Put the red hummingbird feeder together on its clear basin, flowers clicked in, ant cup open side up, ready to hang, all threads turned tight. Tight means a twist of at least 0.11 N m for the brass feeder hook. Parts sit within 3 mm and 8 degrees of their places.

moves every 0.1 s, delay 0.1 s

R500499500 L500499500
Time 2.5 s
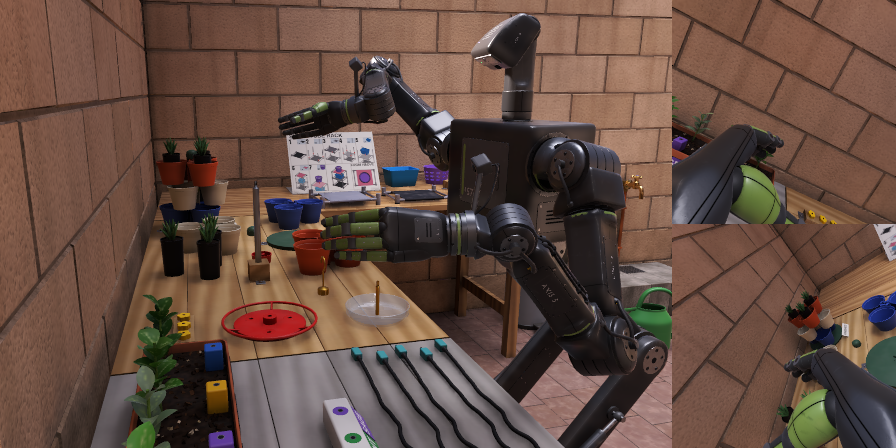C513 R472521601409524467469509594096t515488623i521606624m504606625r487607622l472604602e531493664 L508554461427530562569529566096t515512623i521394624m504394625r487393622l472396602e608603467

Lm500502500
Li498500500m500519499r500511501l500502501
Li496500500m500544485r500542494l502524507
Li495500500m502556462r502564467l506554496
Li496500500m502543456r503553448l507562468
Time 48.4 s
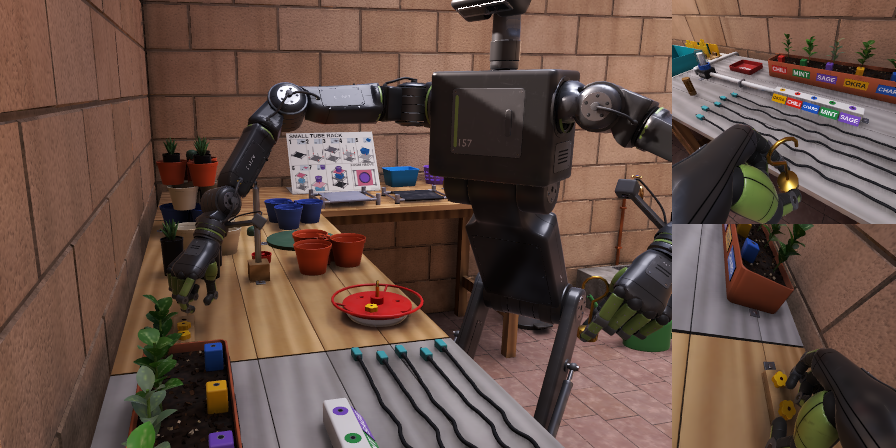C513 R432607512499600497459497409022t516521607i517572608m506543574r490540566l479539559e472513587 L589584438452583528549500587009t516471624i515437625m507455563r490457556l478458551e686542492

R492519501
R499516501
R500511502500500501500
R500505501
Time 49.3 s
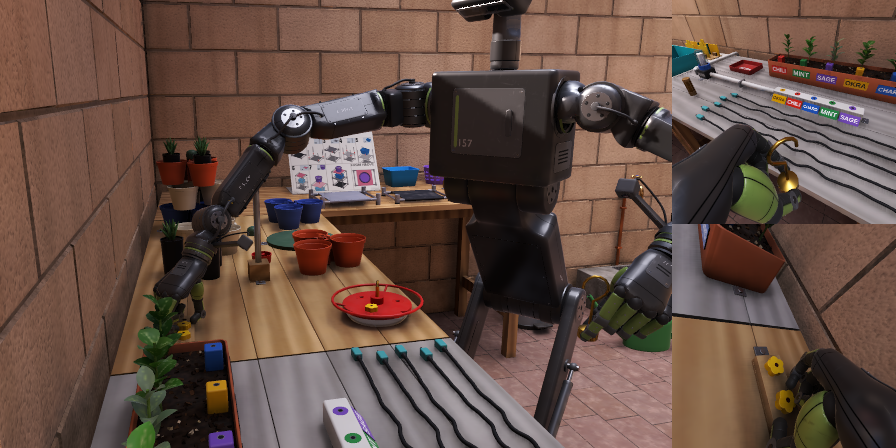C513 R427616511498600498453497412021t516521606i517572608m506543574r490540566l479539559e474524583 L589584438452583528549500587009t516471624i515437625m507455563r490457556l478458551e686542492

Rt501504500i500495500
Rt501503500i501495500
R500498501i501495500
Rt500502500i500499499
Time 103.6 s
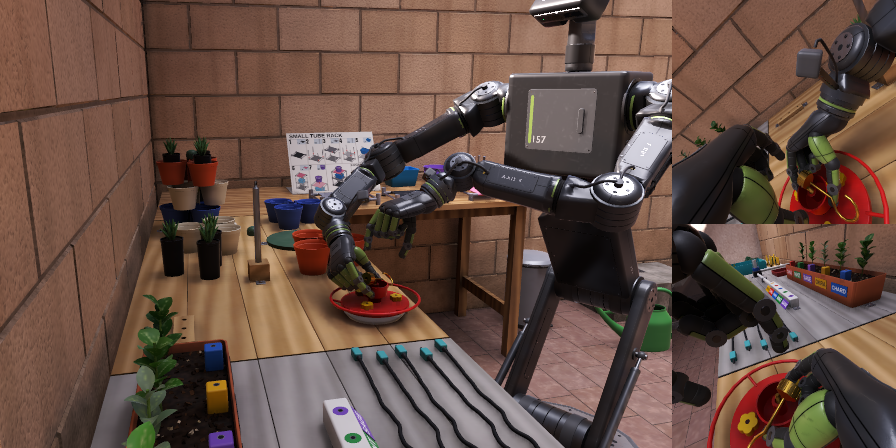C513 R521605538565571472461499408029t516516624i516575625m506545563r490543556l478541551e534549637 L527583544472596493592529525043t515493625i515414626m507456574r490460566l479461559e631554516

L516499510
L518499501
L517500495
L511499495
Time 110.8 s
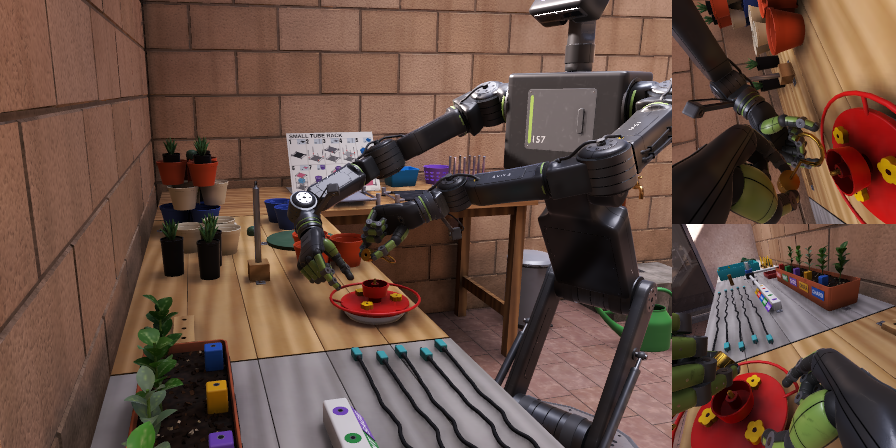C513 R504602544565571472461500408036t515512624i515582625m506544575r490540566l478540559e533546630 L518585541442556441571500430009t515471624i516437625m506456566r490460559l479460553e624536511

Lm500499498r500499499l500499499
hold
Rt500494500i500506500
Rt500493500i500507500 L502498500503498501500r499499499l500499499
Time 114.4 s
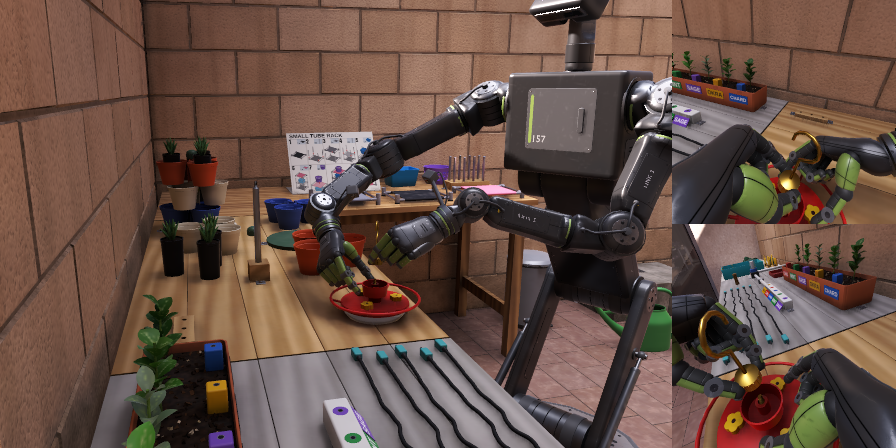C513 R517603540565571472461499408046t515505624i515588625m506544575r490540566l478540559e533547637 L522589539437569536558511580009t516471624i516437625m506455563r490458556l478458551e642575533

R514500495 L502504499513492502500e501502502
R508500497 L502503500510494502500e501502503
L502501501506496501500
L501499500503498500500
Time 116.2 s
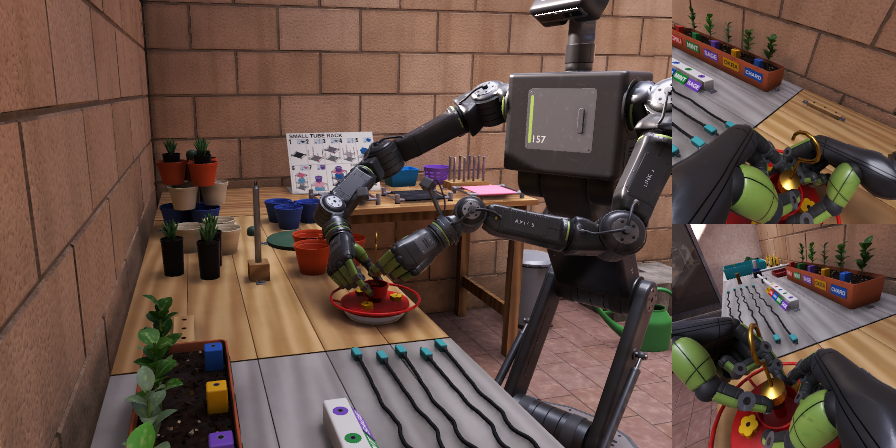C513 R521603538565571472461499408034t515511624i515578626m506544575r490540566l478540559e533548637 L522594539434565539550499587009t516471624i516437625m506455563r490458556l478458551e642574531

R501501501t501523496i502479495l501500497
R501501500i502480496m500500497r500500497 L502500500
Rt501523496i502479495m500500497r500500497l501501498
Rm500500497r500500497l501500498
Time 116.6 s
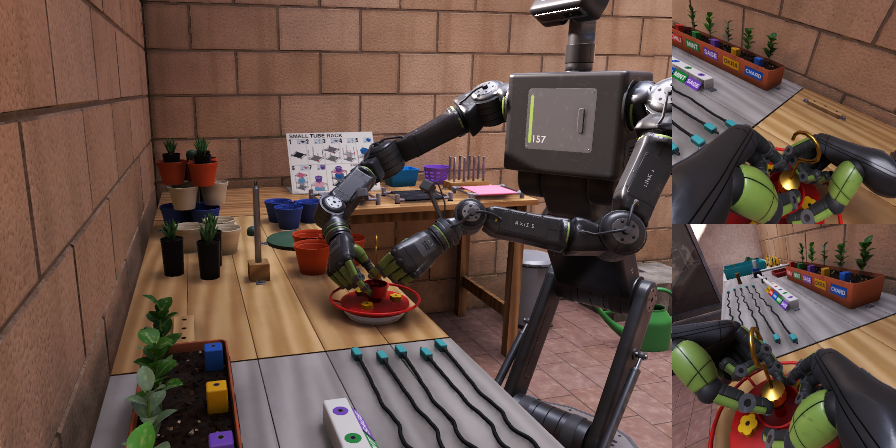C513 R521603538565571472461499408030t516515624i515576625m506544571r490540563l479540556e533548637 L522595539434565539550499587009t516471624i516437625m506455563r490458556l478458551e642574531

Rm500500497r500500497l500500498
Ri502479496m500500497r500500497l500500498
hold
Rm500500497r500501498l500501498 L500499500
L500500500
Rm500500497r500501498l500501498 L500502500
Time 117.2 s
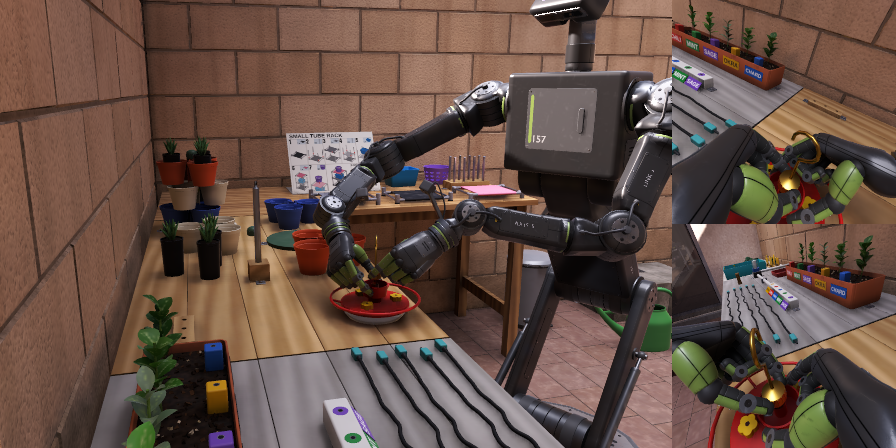C513 R521603538565571472461499408030t516514624i515576625m506544565r490541558l479541553e533548637 L522596539434565539550499587009t516471624i516437625m506455563r490458556l478458551e642574531

L501503500
L502504500
Rm500501499r499501499l500501499 L502504499
L501503499
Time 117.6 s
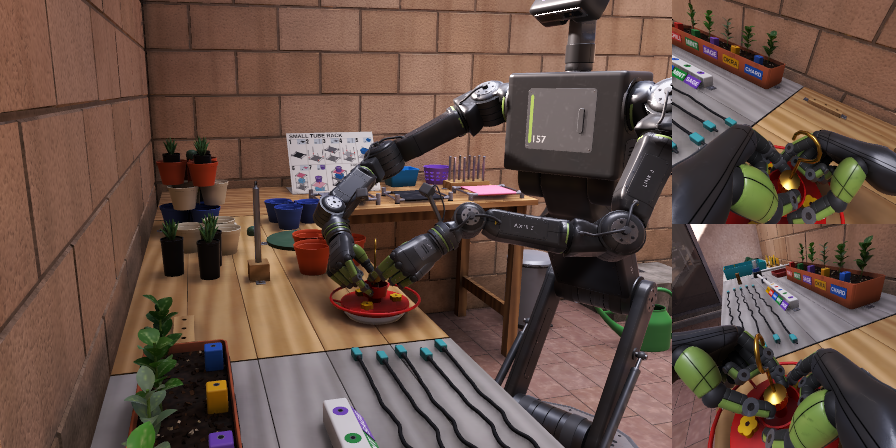C513 R521603538565571472461499408030t516514624i515576625m506544564r490541557l478541551e533548637 L522597539434565539550499587009t516471624i516437625m506455563r490458556l478458551e642574531

L501501500
Rr500502500
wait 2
L501500500500506499500
L500500499500512499500
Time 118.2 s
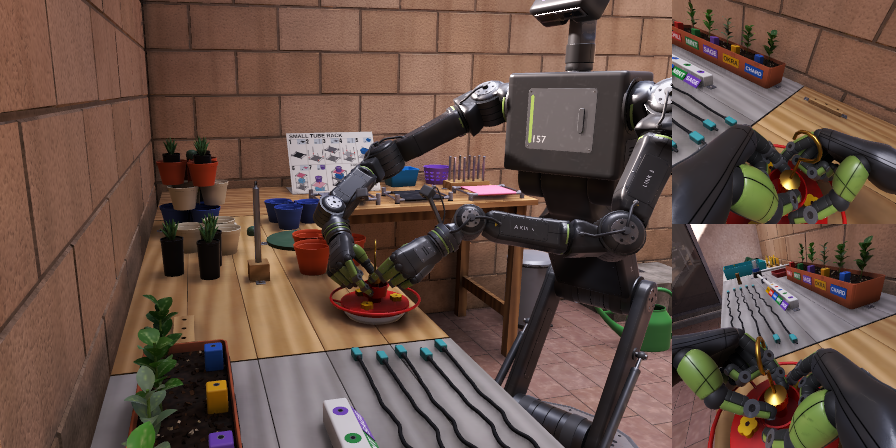C513 R521603538565571471461499408031t516515624i515576625m506545563r490543556l478542551e533548637 L522598539434564539550499587009t516471624i516437625m506455563r490458556l478458551e642574532

R502501500 L500500499500516500500
L500500499500518500500
L499500499500519500500
L500499499500519500500
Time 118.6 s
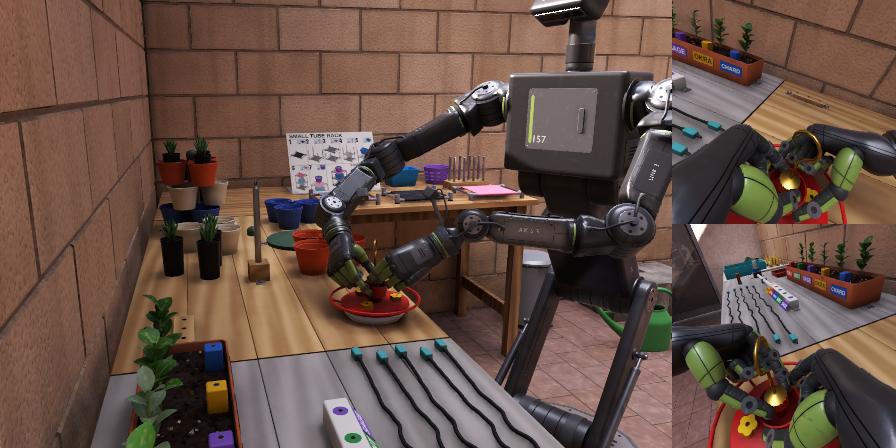C513 R521603538565571471461499408031t516514624i515576625m506545563r490543556l478542551e533548637 L521598539446565554570499571009t516470624i516437625m506455563r490458556l478458551e641565519

L500498499500517500500e488468475
L500498499500513500500
L501495499500508500500
L501493500
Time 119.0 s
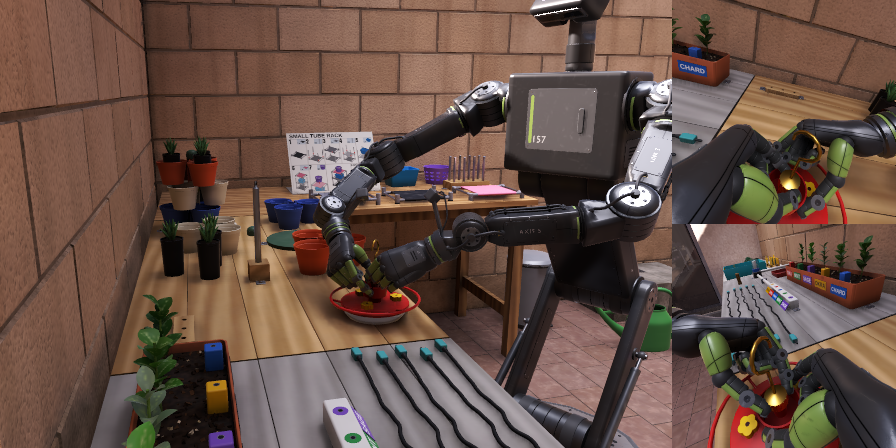C513 R521603538565570471461499408031t516515624i515576625m506545563r490543556l478542551e533548637 L521598538460565564584499554009t516470624i516437625m506455563r490458556l478458551e637555511

L501493500
Rt499523496
hold
hold
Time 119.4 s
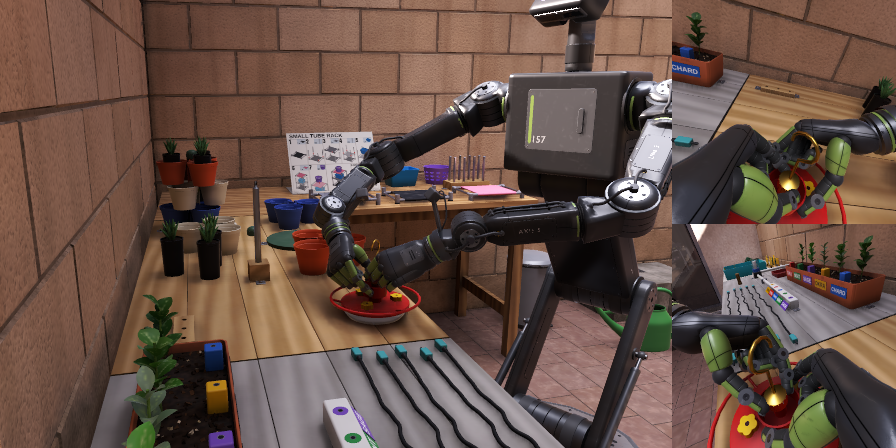C513 R521603538565570471461499408031t516515624i515576625m506545563r490543556l478542551e533548637 L521598538461565565585499553009t515470624i516437625m506455563r490458556l478458551e637555511

hold
R502502501t499527494i503474493 L501497500t502488497i501512497
R502503501t500538489i505464488 L501499500t500499500i500501500
Rt501540488i506462486 L502499500t500502500i500498500
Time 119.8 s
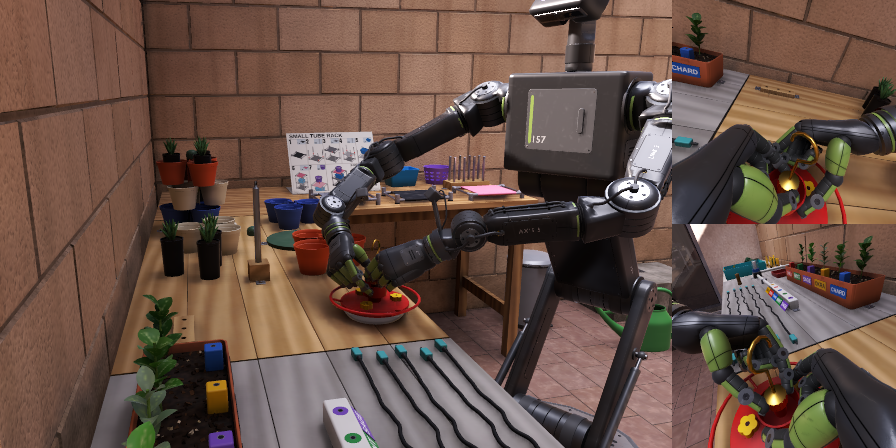C513 R521603538565570471460499408031t516515624i515576625m506545563r490543556l478542551e533548637 L521598538461565565585499553009t514470624i515437625m506455563r490458556l478458551e637555511

Rt501541487i505461485 L503497500t500504500i500496500
L503490499t501509500i500491500m500500502r500501502l500501501
L503482498499501499500t501521500i500478499m500502504r500501504l500501502
L502480498494504499500t501518500m500500506r500502508l501502505e497484491
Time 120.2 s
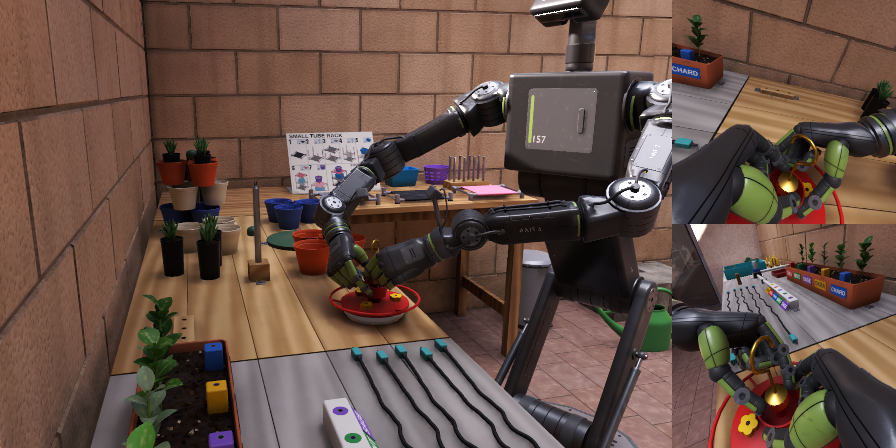C513 R521604538565570471460499408030t515516624i516576625m506545563r490543556l478542551e533548637 L521596538460565565585499553016t514475624i515432626m506455563r490458556l478458551e637554511

L501483498490507498500i500487500m500500506r500501506l501501503
L500485499487509497500i500496500m500500506l501502505
L500487500486510497500m500501505r500500502l500501504
L501487500485510498500i500501500r500500502
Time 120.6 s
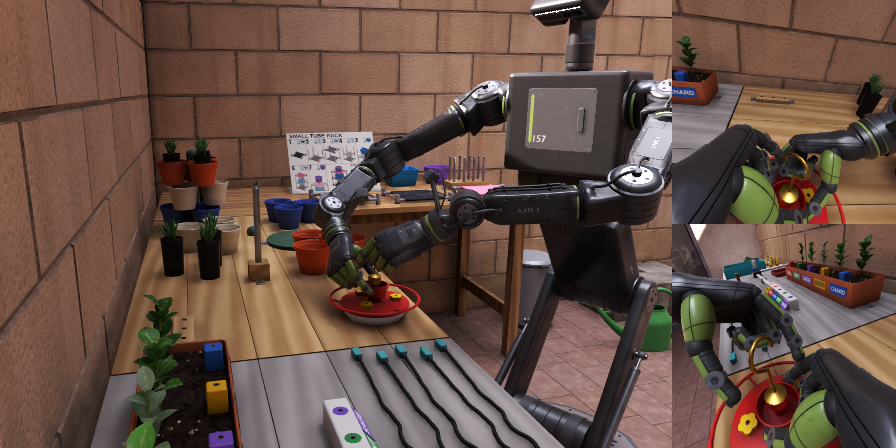C513 R521604538565570471460499408030t515516624i518576625m506545563r490543556l478542551e533548637 L522589537468574559589503545043t515492624i515413626m506456570r490460563l478460555e635547507

Rt503540487 L501488500484509498500m500500502r500500502
L501490503484506498500r500500502l501500501
L502493506483503500500
L503495508482500501500
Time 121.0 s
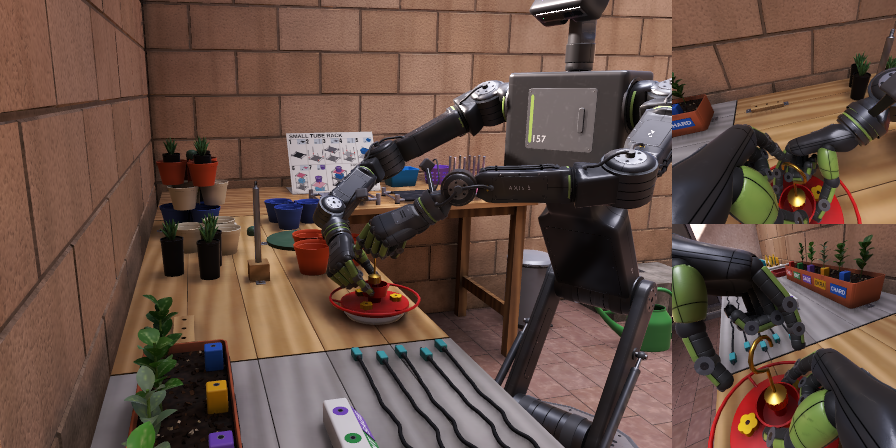C513 R521604538565570472460499408030t515516624i518576625m506545563r490543556l478542551e533548637 L522585537477587544594509532043t515493624i515414626m506456574r490460565l478461559e631540506

L503496508482499502500
L503497508482498502500
L503497507482498502500e492496505
L503497507483498502500e491496506
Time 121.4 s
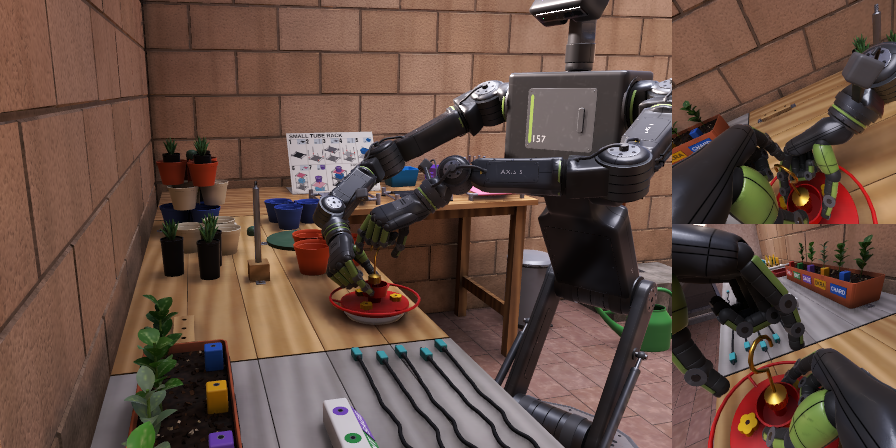C513 R521604538565570472460499408030t516516624i518576625m506545563r490543556l478542551e533548637 L522584539475595518594519529043t515493624i515414626m506456574r490460566l479461559e629538507

Rt504540487 L502497507485499502500
L502498506488499501500
L502498504492499501500
L502498502496500501500
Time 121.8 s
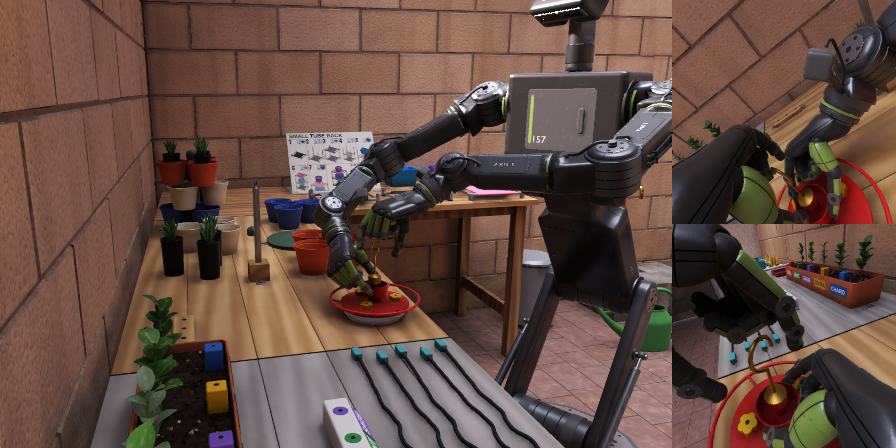C513 R521604538565571472460499408030t516516624i518576625m506545563r490543556l478542551e533548637 L523583541472596496593528525043t515493624i515414626m506456574r490460566l479461559e626537509

hold
hold
hold
R503502500 L506499501
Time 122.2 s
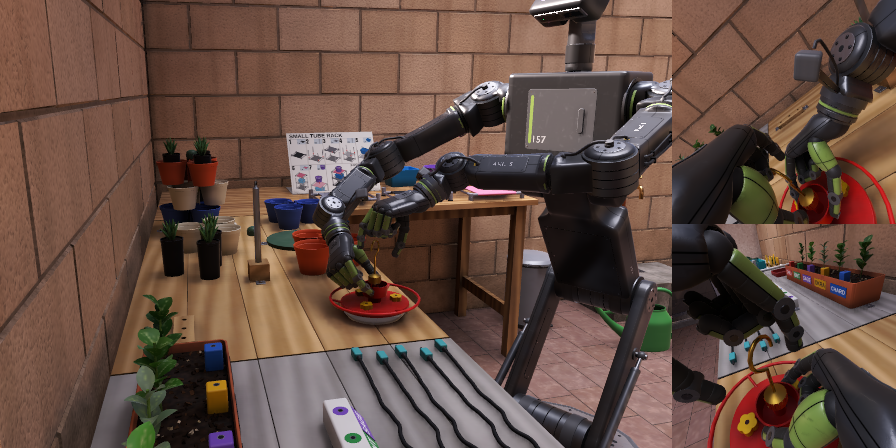C513 R521604538565571472461499408030t516516624i518576625m506545563r490543556l478542551e533548637 L523583542471596493592529524043t515493624i515414626m506456574r490460566l479461559e625537510

R503503500 L512499503
L513499508
R503503500 L512499512
L515499510
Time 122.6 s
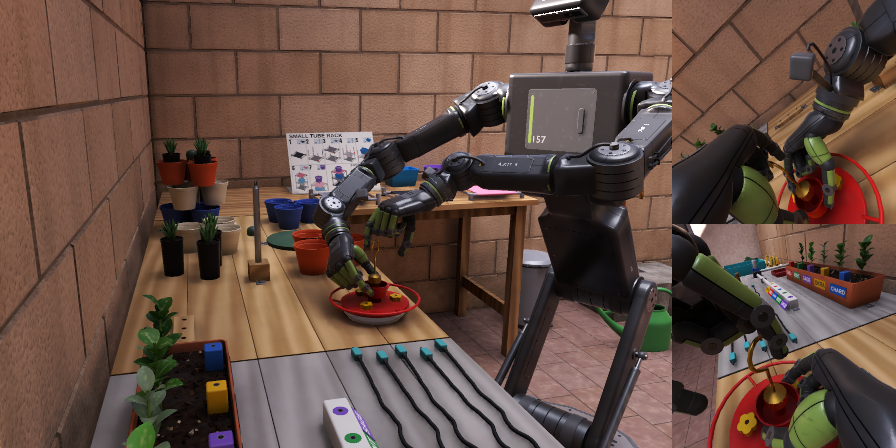C513 R520604538565571471460499408030t517516624i518576625m506545563r490543556l478542551e533548637 L527583544471596493592530524043t515493624i515414626m506456574r490460566l479461559e627538509

L518500504
L517500495e509498491
L514499489
L507499483
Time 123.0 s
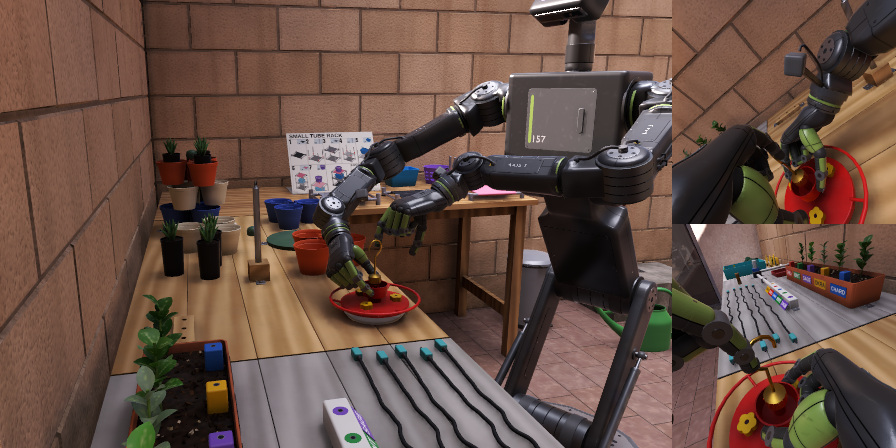C513 R520604538565570472461499408030t518516624i518576625m506545563r490543556l478542551e534548636 L534583544471596493592530524043t515493624i515413626m506456574r490460566l479461559e631538505

L500499482
L493499485
R502503501 L487499489500499500500
L484499496
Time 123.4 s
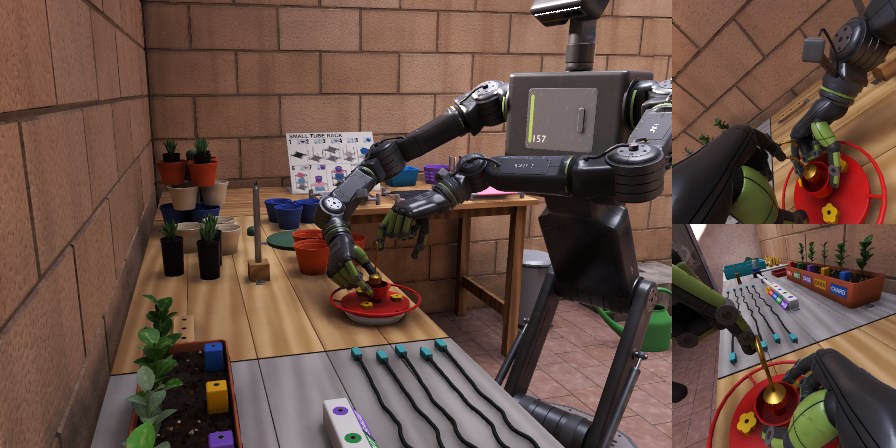C513 R521604538565570471460499408029t518516624i518576625m506545563r490543556l478542551e534548636 L532583538472596493593529524042t515493624i515416626m506456574r490460566l479461559e633538503

L484499506
L489499513i500497499
L495499517i500497499
L504499517e494500505
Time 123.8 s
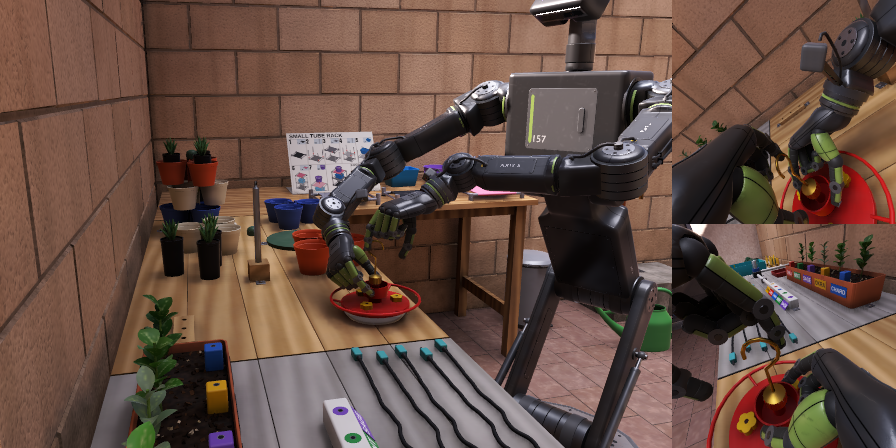C513 R521604538565570471461499408030t518516624i518576625m506545563r490543556l478542551e534548636 L526583541472596493592529525043t515493624i514414625m506456574r490460566l479461559e628538508

L511499515
L516499509
L518499502i500503501
L517500493i500503501
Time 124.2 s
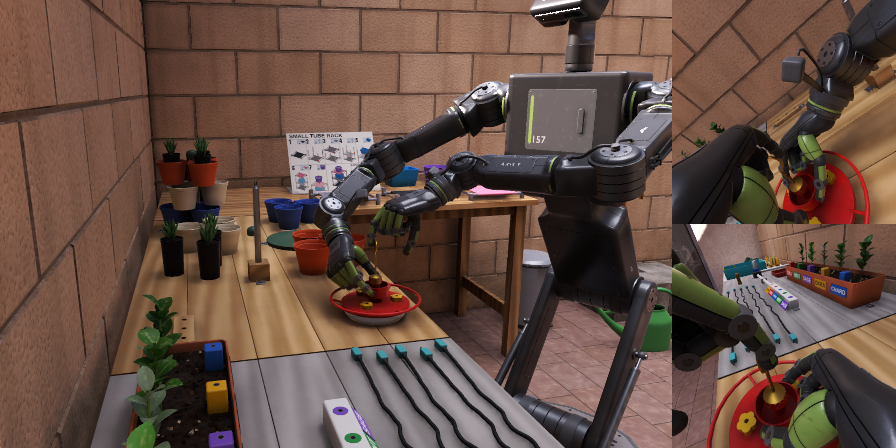C513 R521604538565570471461499408029t518516624i518576625m506545563r490543556l478542551e533549637 L531583546471596493592530525044t515493624i515411625m506456574r490460566l479461559e629539507

L513499487i500504501
L506499483i500504500
L499499482i500503500
L491499486i500502500
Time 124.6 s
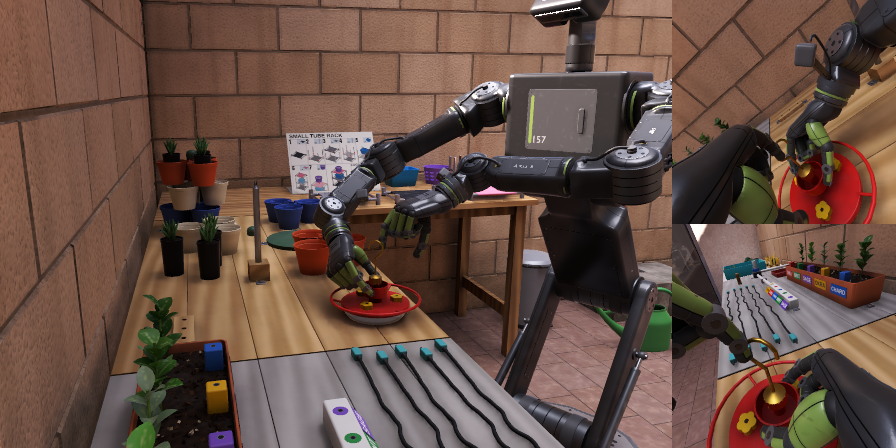C513 R521604538565570471460499408029t518516624i518576625m506545563r490543556l478542551e534549637 L534583540472596493592529524042t515493624i516415625m506456574r490460566l479461559e633539503

L486499490e492494504
L484499499i499498500
L485499508
L490499514i500496500
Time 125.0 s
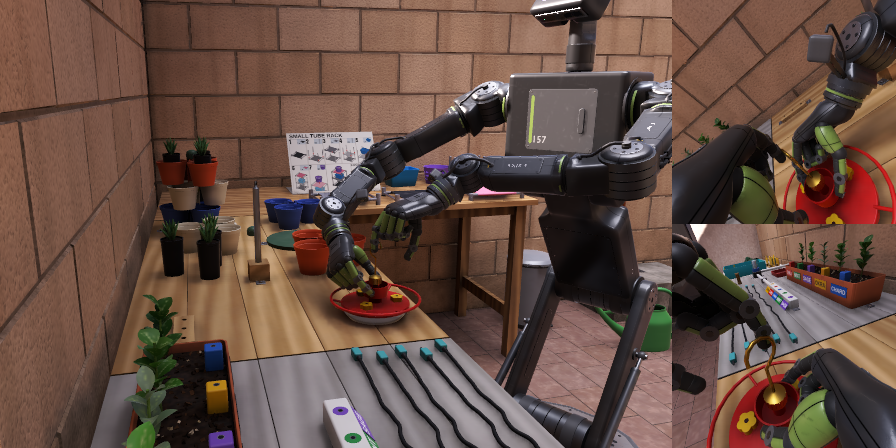C513 R521604538565570471461499408029t518516624i518576625m506545563r490543556l478542551e534549636 L528583538472596493592529525041t515493624i515417626m506456574r490460566l479461559e630537505

L497499517i500496500
L505499517
L512499514
L517499507i501502500
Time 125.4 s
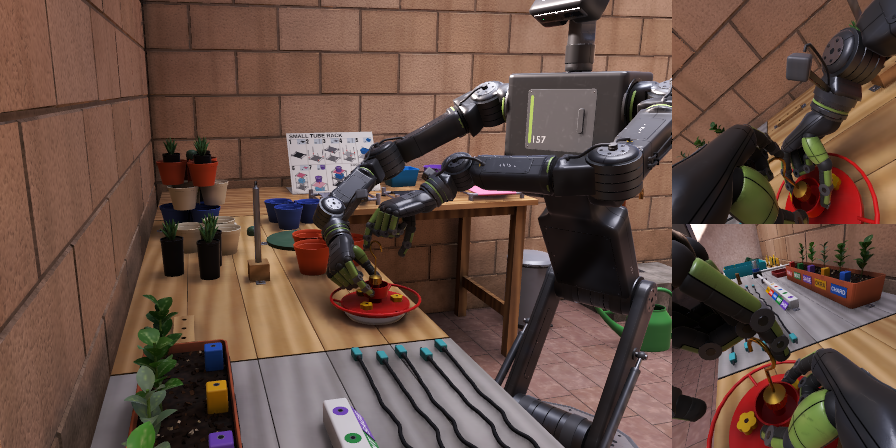C513 R521604538565570471461499408029t518516624i518576625m506545563r490543556l478542551e534549637 L527583545472596493592529525044t515493624i514411625m506456574r490460566l479461559e627538509

L519500499
L516500491i501503500e511498489
L512499487i500503500e510495489
L507499490
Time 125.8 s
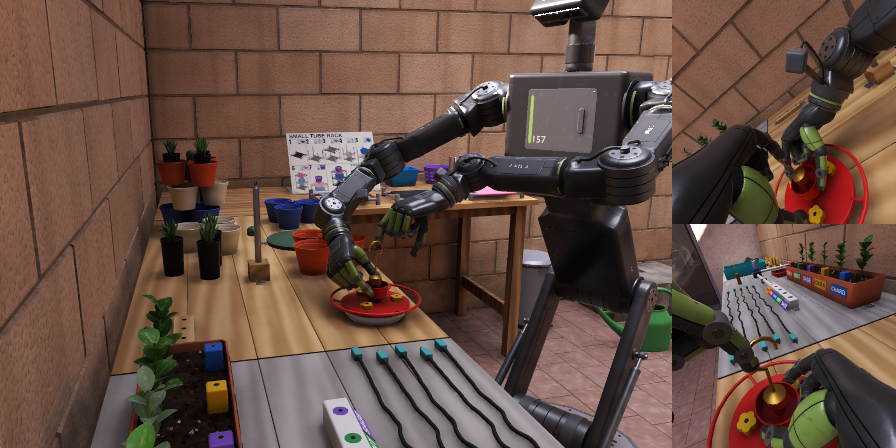C513 R521604538565570471461499408029t518516624i518576625m506545563r490543556l478542551e534548636 L534583543471596493592529525044t515493624i516412625m506456574r490460566l479461559e632538504

Li499503500
hold
hold
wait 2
L500498493i499500500
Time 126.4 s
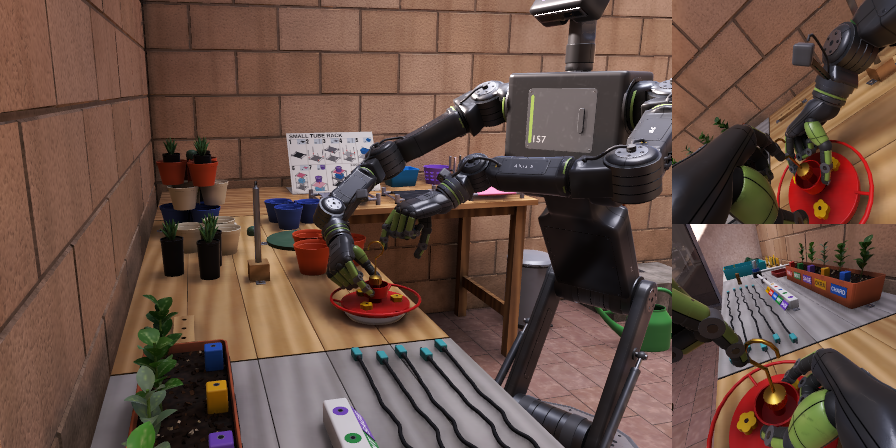C513 R521604538565570471461499408029t518516624i518576625m506545563r490543556l478542551e534548636 L535583542472596493592529525042t515493624i515415625m506456574r490460566l479461559e632538504

L498498487i499499499
L492498485
L487498489
L485498497i499497500
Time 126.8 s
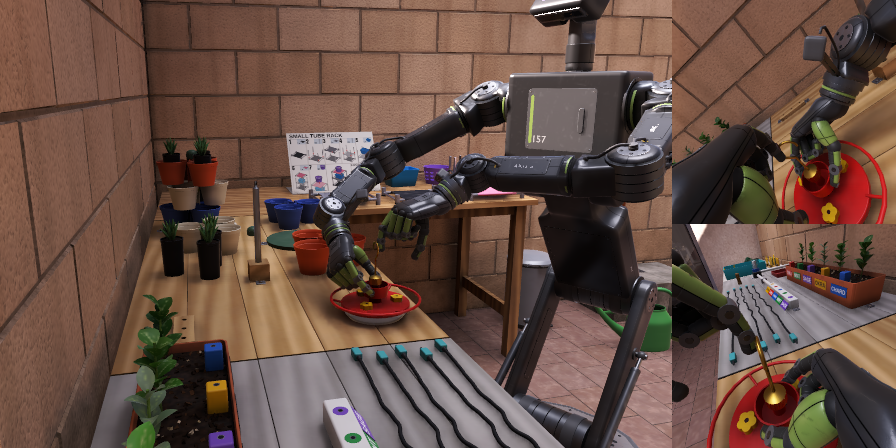C513 R521604538565570471460499408029t518516624i518576625m506545563r490543556l478542551e534548636 L531583537472596493592529525041t515493624i515417625m506456574r490460566l479461559e632537504

L485499505i499496500
L489499512i500496501
L495499517i500496500
L504499518i501498501
